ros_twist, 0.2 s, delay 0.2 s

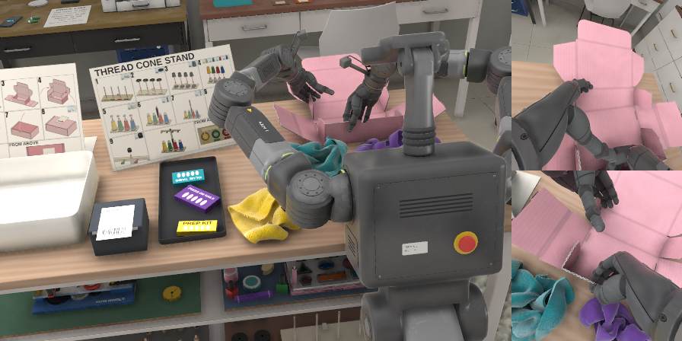R 560 21 49, -40 32 -86, 91 6 -41, 0, tips 18 40 122, 23 52 122, 4 57 123, -12 57 121, -27 58 109. L 700 60 95, -24 -78 -58, -89 -5 44, 96, tips 15 26 115, 21 -119 115, 4 -120 116, -11 -125 110, -28 -116 93. Base. Camera -812 390 856, 83 -5 -56, -10 -99 -5

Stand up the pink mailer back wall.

right_twist: {linear: {x: 0.000, y: 0.000, z: 0.000}, angular: {x: 0.00, y: 0.00, z: 0.00}}
right_gripper: {position: 0.000}
right_thumb: {thumb_x: 0.000, thumb_y: 0.000, thumb_z: 0.000}
right_index: {index_x: 0.000, index_y: 0.000, index_z: 0.000}
right_middle: {middle_x: 0.000, middle_y: 0.000, middle_z: 0.000}
right_ring: {ring_x: 0.000, ring_y: 0.000, ring_z: 0.000}
right_little: {little_x: 0.000, little_y: 0.000, little_z: 0.000}
left_twist: {linear: {x: 0.000, y: 0.000, z: 0.000}, angular: {x: 0.00, y: 0.00, z: 0.00}}
left_gripper: {position: 0.096}
left_thumb: {thumb_x: 0.000, thumb_y: 0.000, thumb_z: 0.000}
left_index: {index_x: 0.000, index_y: 0.000, index_z: 0.000}
left_middle: {middle_x: 0.000, middle_y: 0.000, middle_z: 0.000}
left_ring: {ring_x: -0.004, ring_y: 0.010, ring_z: 0.004}
left_little: {little_x: 0.000, little_y: 0.000, little_z: 0.000}
cmd_vel: {linear: {x: 0.000, y: 0.000}, angular: {z: 0.00}}
